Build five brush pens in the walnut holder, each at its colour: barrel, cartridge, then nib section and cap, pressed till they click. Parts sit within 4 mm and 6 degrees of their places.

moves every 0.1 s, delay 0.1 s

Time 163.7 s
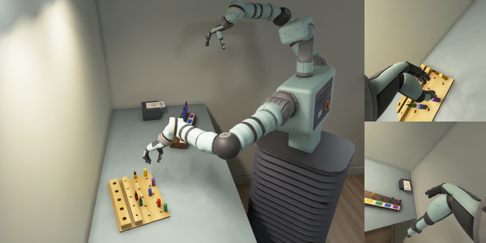C531 R537610621500600500421500562081t513490603i518589604m503590605e622580641 L464705509498600498600502508026t512480604i520442606m505441605e536647457

L489507450501492500500
L489507449500492500500
L490508449500492499500
L490509452500492499500
L492510462499494500500
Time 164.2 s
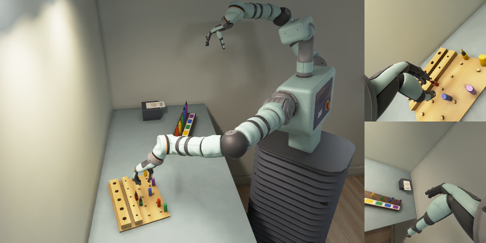C531 R537610621500600500421500562081t513490603i518589604m503590605e622580641 L457711482500600500597500523026t512480604i520442606m505441605e541642453

L495510474499496500500
L498509488500497500500
L501508497
L502505500
L502503501
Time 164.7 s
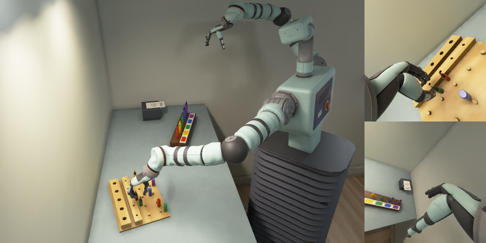C531 R537610621500600500421500562081t513490603i518589604m503590605e622580641 L454717472501600500596499529026t512480604i520442606m505441605e542647452

hold
L502499500
hold
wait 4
L501497501
hold
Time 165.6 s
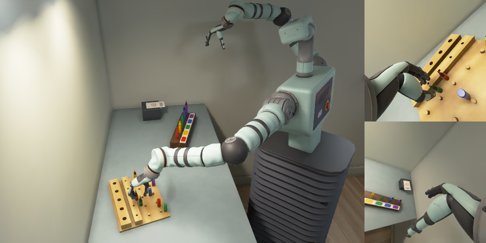C531 R537610621500600500421500562081t513490603i518589604m503590605e622580641 L454718472500600500596500529026t512480604i520442606m505441605e542648452

hold
hold
L502506501t500495500i500506500m500505500
L502513501
L502512500t500495500i500507500m500506500
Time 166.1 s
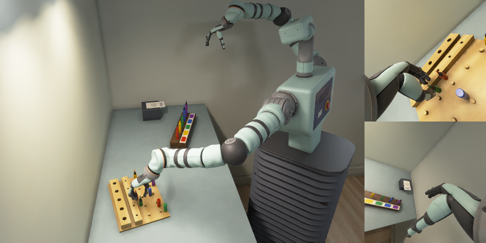C531 R537610621500600500421500562081t513490603i518589604m503590605e622580641 L454720473500600500596499529021t512477604i520445606m505444606e542650453

L502507500t500496500i500507500m500506500
Lt500496500i500507500m500506500
L501499500t500496500i500507499m500506499
Lt500496500i500507499m500506499
Lt500499500m500505500
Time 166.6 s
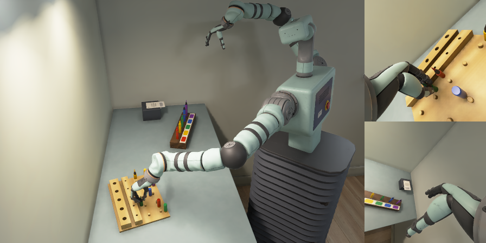C531 R537610621500600500421500562081t513490603i518589604m503590605e622580641 L454723472500600500596500529006t512472605i520455606m505452605e542653453

Lt501496499i499501499m500501499
L502498500t501493498i499501499m500501498
hold
L501496500t501493498i500504499m500504498
L501486500i499504499m500505499
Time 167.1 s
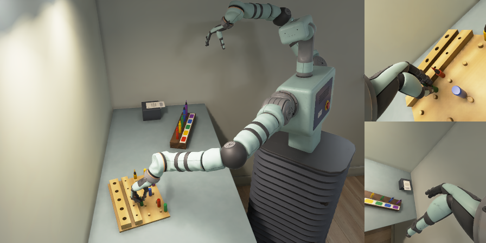C531 R537610621500600500421500562081t513490603i518589604m503590605e622580641 L454723472500600500596500529005t513471604i520455605m505452605e542653453

L502476502500501501500
L505471510500503500500
L507470520500504500500
L510472532500506500500
L512475542500507500500
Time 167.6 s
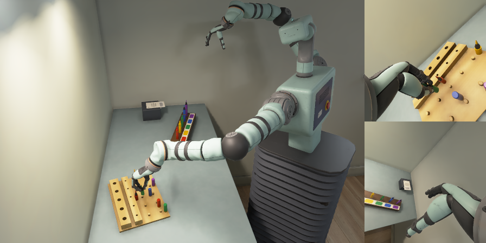C531 R537610621500600500421500562081t513490603i518589604m503590605e622580641 L456711479500600500597500524004t513471604i520456606m505454606e542643452

L513479547500507500500
L514482548500507500500
L514483549500508500500
L514485550501508499500
L514487550501508499500
